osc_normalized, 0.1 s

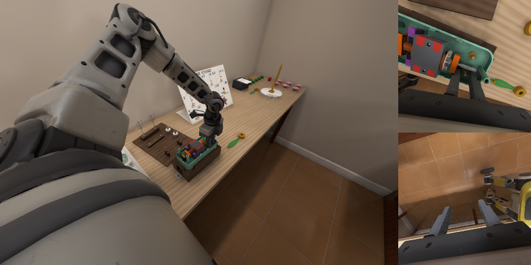R 329 -201 345, 0 0 -100, -100 0 0, 60. L 434 322 104, 0 0 -100, 99 13 0, 20. Base. Head 45 42. Camera 99 59 549, 52 53 -67, 71 -71 0

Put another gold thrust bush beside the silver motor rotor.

[0.000, 0.000, 0.000, 0.000, 0.000, 0.000, -0.09, 0.000, 0.001, 0.105, 0.000, 0.000, 0.000, 0.63, 0.000, 0.000, 0.000, 0.000, 0.000]
